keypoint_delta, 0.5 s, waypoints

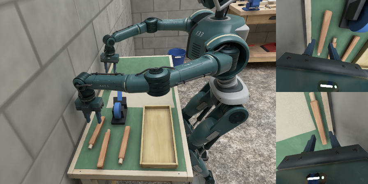R -225 588 1096, -11 99 1, -99 -11 11, 44. L -246 585 629, 0 100 -1, 98 -1 -17, 44. Base. Camera 1467, -4 57 82, 100 7 0

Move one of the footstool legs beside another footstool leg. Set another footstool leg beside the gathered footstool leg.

R497555492497500500505501498 L502556499501501500501501499 B500500500
